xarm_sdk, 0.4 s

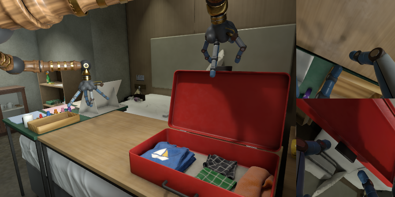R 896 -468 463, 48 1 -88, -3 100 0, 94, tips 0 -57 179, 146 0 157, 0 57 179, -146 0 157. L 744 436 159, -1 0 -100, -23 -97 0, 31, tips 0 25 179, 146 0 158, 0 -25 179, -146 0 158. Base. Camera -14 -768 502, 74 63 -23, 64 -77 -4
right.set_servo_cartesian([896.0, -468.5, 462.7, 179.8, 28.8, -178.6])
right.set_gripper_position(411)
right.move_thumb(0.0, -57.1, 179.2)
right.move_index(146.4, 0.3, 157.2)
right.move_middle(0.0, 57.0, 178.9)
right.move_ring(-146.5, 0.3, 157.2)
left.set_servo_cartesian([744.2, 436.4, 158.9, 179.9, 0.3, -13.5])
left.set_gripper_position(133)
left.move_thumb(0.0, 25.1, 179.0)
left.move_index(146.1, -0.1, 157.6)
left.move_middle(-0.2, -25.2, 179.1)
left.move_ring(-145.8, 0.0, 157.7)
base.move(0.0, 0.0, 0.0)

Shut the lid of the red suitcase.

right.set_servo_cartesian([900.8, -466.9, 453.4, 179.8, 28.8, -178.6])
right.set_gripper_position(412)
right.move_thumb(0.0, -56.9, 179.2)
right.move_index(146.4, 0.3, 157.4)
right.move_middle(0.0, 57.1, 179.0)
right.move_ring(-145.8, 0.3, 157.1)
left.set_servo_cartesian([743.9, 436.2, 159.0, 179.8, 0.3, -13.5])
left.move_thumb(0.0, 25.3, 178.9)
left.move_index(145.9, -0.1, 157.9)
left.move_middle(0.0, -25.7, 178.6)
left.move_ring(-145.2, 0.0, 157.8)
base.move(-0.2, 0.0, 0.0)
